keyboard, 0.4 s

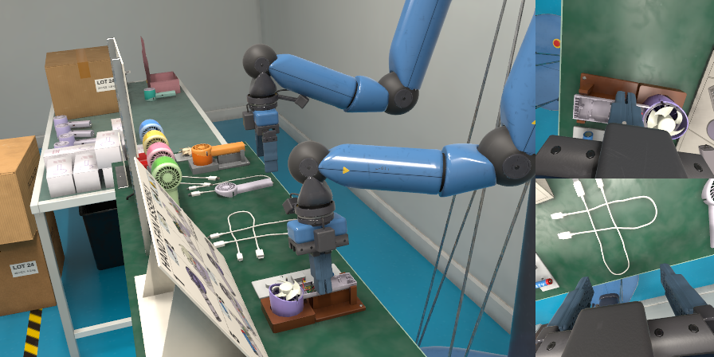R -32 467 1203, 0 100 0, -19 0 98, 94. L 61 576 844, 6 98 -19, -96 0 -29, 2. Base. Camera 1398, -3 39 92, 100 6 0

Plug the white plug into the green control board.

L> r2 z15
